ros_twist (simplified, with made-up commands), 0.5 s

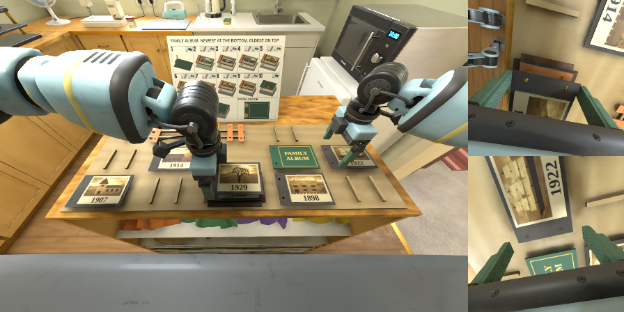R 507 -320 61, -2 -2 -100, -100 -1 2, 106. L 400 61 74, 1 0 -100, 100 1 1, 99. Base. Head 0 52. Camera 184 0 437, 62 0 -79, 0 -100 0

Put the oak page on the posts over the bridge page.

right_twist: {linear: {x: 0.000, y: 0.000, z: 0.000}, angular: {x: 0.00, y: 0.00, z: 0.00}}
right_gripper: {position: 0.106}
left_twist: {linear: {x: 0.001, y: 0.000, z: -0.067}, angular: {x: 0.00, y: 0.00, z: 0.00}}
left_gripper: {position: 0.094}
cmd_vel: {linear: {x: 0.000, y: 0.000}, angular: {z: 0.000}}
head: {pan: 0.00, tilt: 0.00}
